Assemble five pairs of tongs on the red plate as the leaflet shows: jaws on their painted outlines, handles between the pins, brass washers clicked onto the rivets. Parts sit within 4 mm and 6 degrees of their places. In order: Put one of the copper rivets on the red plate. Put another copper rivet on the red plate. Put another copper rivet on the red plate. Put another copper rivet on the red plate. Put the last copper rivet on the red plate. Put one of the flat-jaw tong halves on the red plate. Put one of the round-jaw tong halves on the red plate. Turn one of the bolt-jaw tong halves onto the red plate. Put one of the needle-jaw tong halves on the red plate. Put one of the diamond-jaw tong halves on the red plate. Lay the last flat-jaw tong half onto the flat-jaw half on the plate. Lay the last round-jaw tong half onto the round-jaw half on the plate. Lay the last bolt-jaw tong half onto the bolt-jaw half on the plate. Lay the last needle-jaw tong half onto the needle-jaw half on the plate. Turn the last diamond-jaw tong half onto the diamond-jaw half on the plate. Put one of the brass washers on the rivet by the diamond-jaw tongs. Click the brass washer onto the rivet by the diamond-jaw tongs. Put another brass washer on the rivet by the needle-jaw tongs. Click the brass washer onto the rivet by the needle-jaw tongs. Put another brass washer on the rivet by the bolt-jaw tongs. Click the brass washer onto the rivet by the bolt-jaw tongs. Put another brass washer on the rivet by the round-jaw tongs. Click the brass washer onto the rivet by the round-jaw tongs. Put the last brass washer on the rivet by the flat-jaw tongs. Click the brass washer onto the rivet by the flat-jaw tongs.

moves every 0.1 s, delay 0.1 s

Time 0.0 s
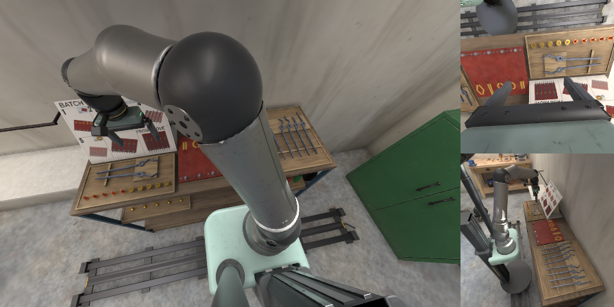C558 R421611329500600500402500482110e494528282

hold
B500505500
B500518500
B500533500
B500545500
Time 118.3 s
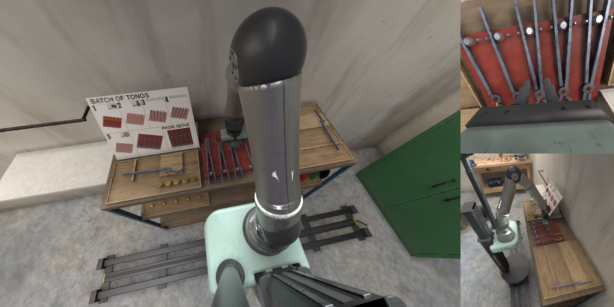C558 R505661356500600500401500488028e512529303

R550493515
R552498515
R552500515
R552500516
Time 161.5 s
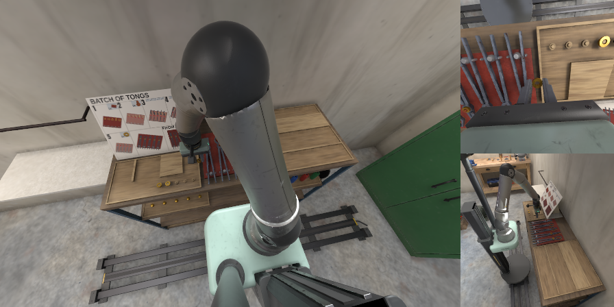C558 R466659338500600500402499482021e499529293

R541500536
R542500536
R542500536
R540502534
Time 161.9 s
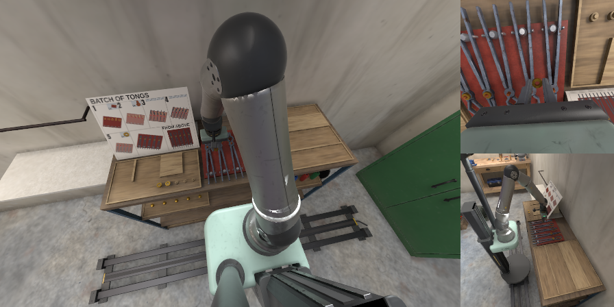C558 R485659355500600500402500482021e505530301

R536505530
R525507522
R514509512
R506506505
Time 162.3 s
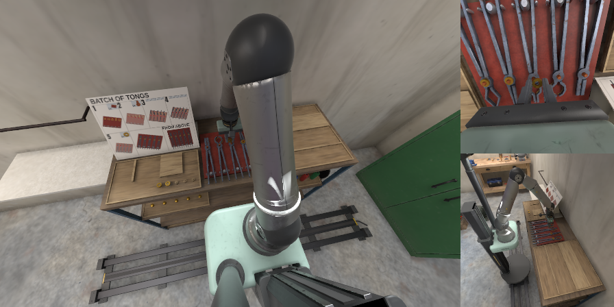C558 R500661367500600500402499482021e509533309

hold
hold
hold
hold
R499506500
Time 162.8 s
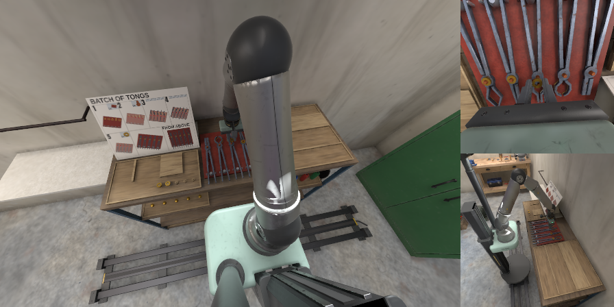C558 R501662369500600500402500482021e510534311

R499511500
R499511500
R500509499
R500508499
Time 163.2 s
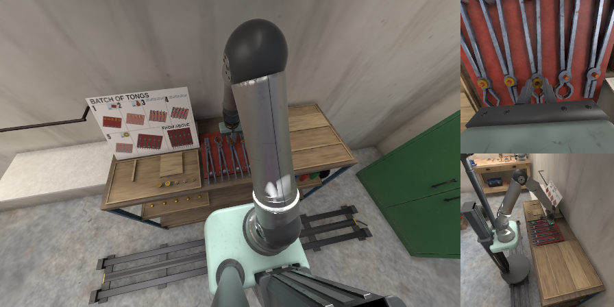C558 R501666369500600500402500482021e509536313

R500506500
R500504500
R500502500
R500501500
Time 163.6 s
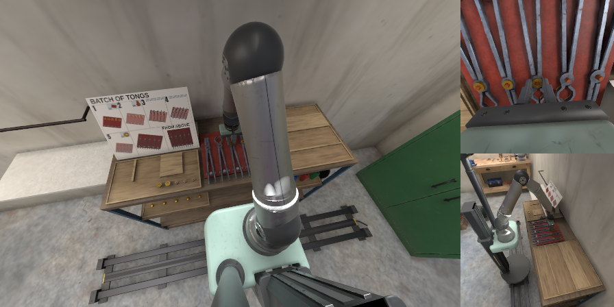C558 R501669369500600500402500482021e508537315

hold
hold
R500500500500500500510
R500500500500500500505
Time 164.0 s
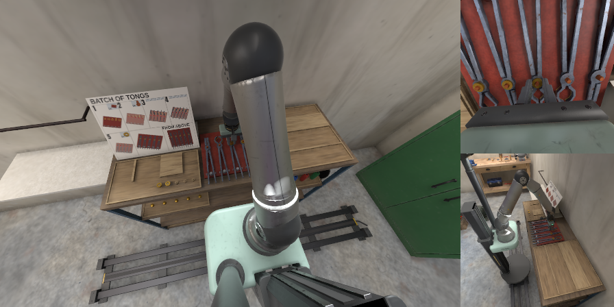C558 R501669369500600500402500482021e508537315

hold
R500497500
R500494500
R500495500
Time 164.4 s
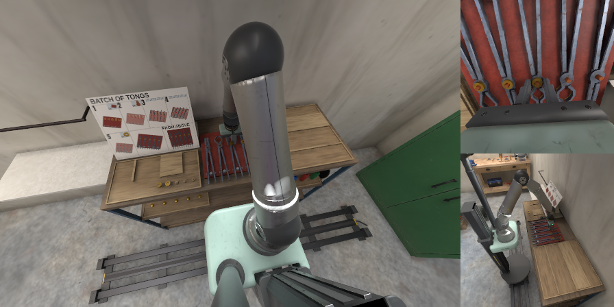C558 R501668369500600500402500482026e508537315

hold
hold
R500500500500500500488
hold
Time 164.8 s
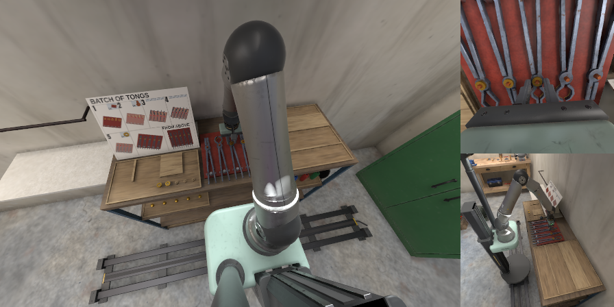C558 R501667369500600500402500482021e509536314

hold
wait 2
R500503500
R500506500
R500509500
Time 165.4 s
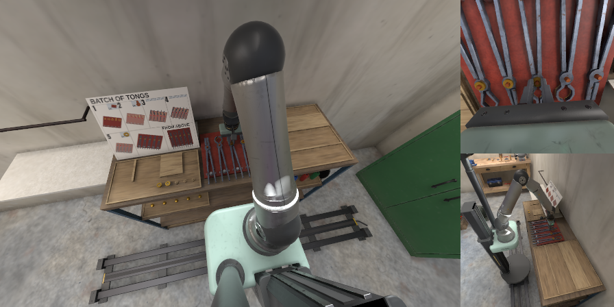C558 R501668369500600500402500482014e508537315

R500511500
R500511500
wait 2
R500503500
R498494499
